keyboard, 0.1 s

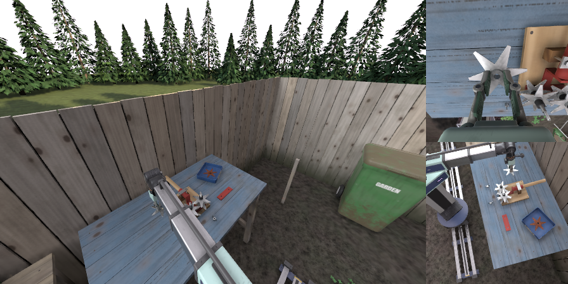R -305 728 548, 0 100 0, 69 0 72, 25. Base. Camera 839, 0 48 88, 100 0 0

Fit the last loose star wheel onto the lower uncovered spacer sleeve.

> d22 r7 w1 x25
